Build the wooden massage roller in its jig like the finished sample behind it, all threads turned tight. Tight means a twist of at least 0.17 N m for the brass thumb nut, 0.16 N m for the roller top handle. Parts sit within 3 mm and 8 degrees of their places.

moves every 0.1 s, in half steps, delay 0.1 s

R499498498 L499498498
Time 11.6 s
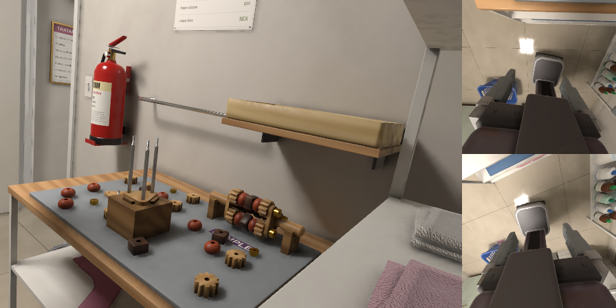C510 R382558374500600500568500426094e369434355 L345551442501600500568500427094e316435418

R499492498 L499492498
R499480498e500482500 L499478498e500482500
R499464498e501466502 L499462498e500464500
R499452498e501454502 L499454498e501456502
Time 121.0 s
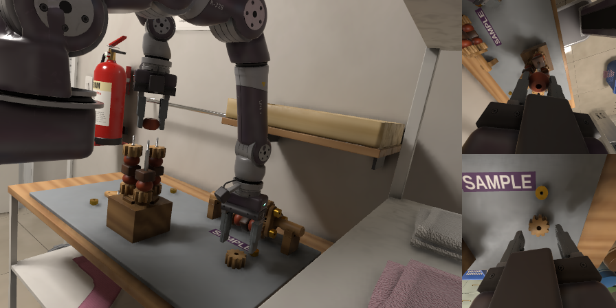C510 R517589421500600500588500452065e499466403 L455528440501600500407501464040e410421425

R499538498 L495546503
R499528498 L497538499
R497518499 L496530498
R497508499 L497522499
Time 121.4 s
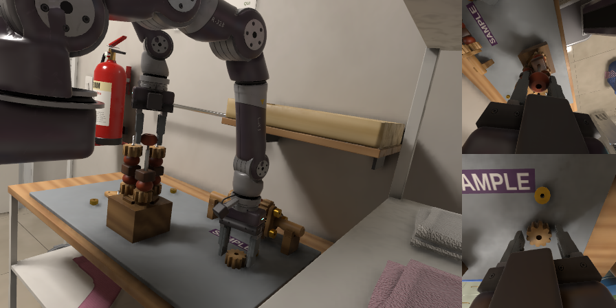C510 R517596421500600500588500452065e499473404 L455537441501600500407501464040e414425426

R497502499 L497516499
hold
hold
L497498499
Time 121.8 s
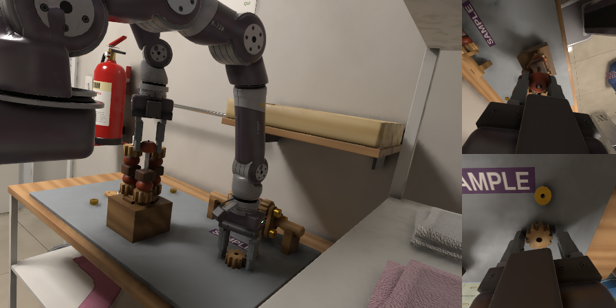C510 R517597421500600500588500452065e499473404 L455540441501600500407501464040e415427427

hold
L497500499
L497510499
L497524499
L497540499
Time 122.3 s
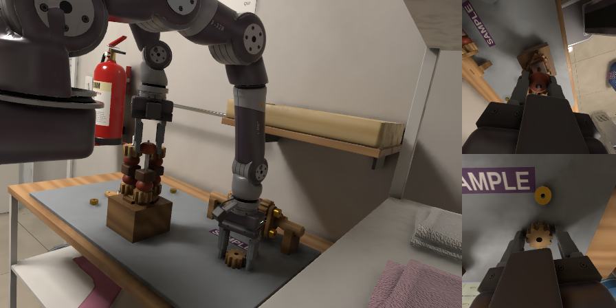C510 R517597421500600500588500452065e499473404 L455542441501600500407501464040e417428427

L497550499
L496542498
L497526499
L497510499
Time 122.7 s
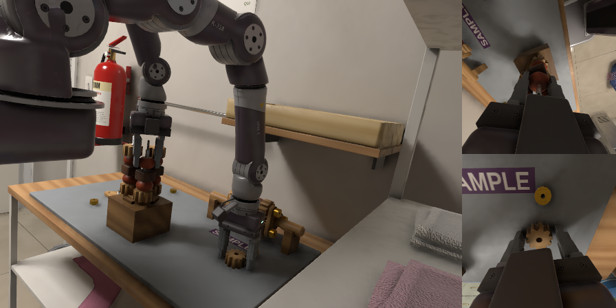C510 R517597421500600500588500452065e499473404 L455551441501600500407501464040e421434429

hold
hold
R497498499500500500478 L497500499500500500540
L497500499500500500540
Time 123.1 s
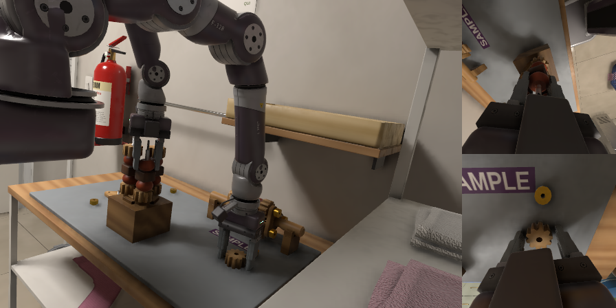C510 R516597421500600500588500452046e499473404 L455552441501600500407501464040e421434429

L497498499500500500540
L497498499500500500540
R500498500500500500496 L497498499500500500540
L497498499500500500524
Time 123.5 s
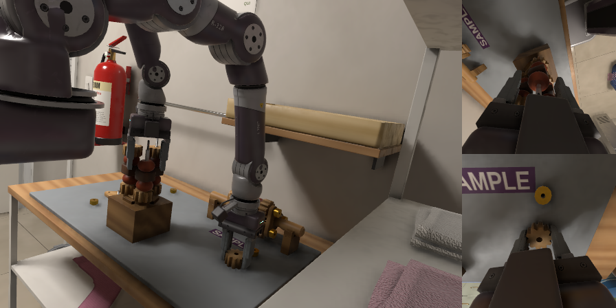C510 R517597421500600500588500452046e499473404 L455552441501600500407501464080e421434429

hold
R497498499
R497496499 L497496499
R497484499 L497484499
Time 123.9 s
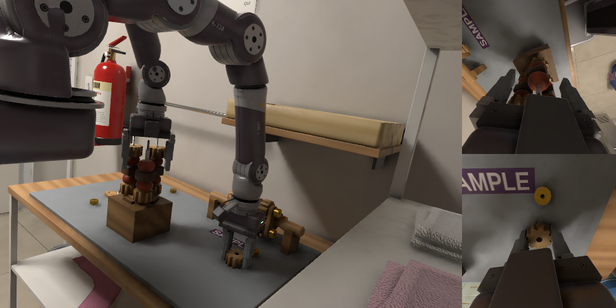C510 R517597421500600500588500452046e499473404 L455551441501600500407501464094e421434429

R496466501500498500500 L497466499
R487438502500494500500 L497438499
R477412505500488500500 L497414502
R458394513498482501500 L492408513500494500500
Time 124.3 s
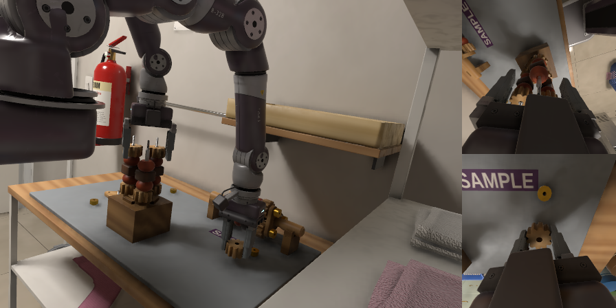C510 R515586422500600501590500456046e497462403 L455540441501600500407501464094e415427427

R441388520498476501500 L481418529500488500500
R427392524498472501500 L465448559500482500500
R420396528498470501500 L450478583500476500500
R414402530498468501500 L441512599498472501500
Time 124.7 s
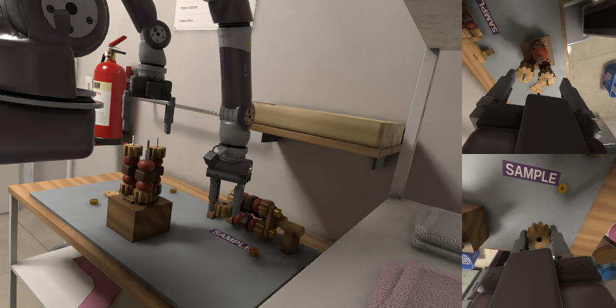C510 R502563426501600500596500474046e484442403 L449529452501600500412501453094e406420430

R411406532498466501500 L438536606500468500500
R408410532499464503500 L439554604501466502500
R407412533499464503500 L441564599503468501500
R404416532499466503500 L443574595503474501500
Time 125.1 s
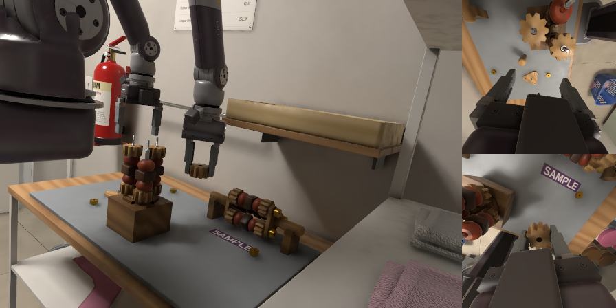C510 R483545434501600500600499498046e467427400 L437539474501600499425500434094e405427445

R402420533498468501500 L445582591503480501500
R400424534499472503500 L446592586503488501500
R402432533499474503500 L450598581
R414446530499480503500 L458604571
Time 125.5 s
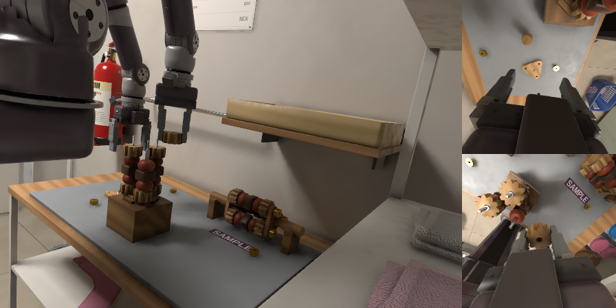C510 R463529441501600500598499519046e453418396 L426557492501600499431500427094e404442461

R430460524501486502500 L465606559
R452478517501492502500 L474598541
R472494509 L484580523
R487502502498498501500 L492556510
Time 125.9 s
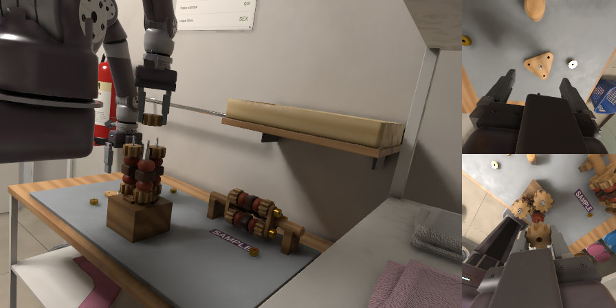C510 R452524445500600500597500526046e448417395 L421577502500600500431500427094e403459472

R496500498500498500500 L498534501
L502516499
hold
hold
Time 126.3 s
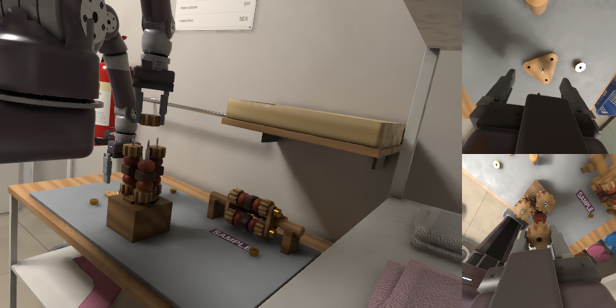C510 R452524445500600500596500527046e447417395 L421582502500600501431501427094e404464473

L499498498
hold
hold
L501498497
R501498494 L502496496
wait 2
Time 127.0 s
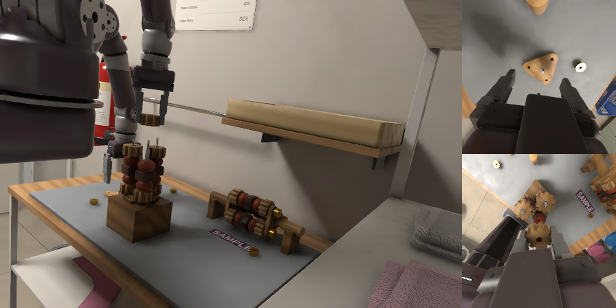C510 R452524445500600500596500526046e447417395 L421582502501600501431501427094e404463473

hold
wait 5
R502504489 L501508497500498500500
R505512482 L501520497
R506528480 L501534497
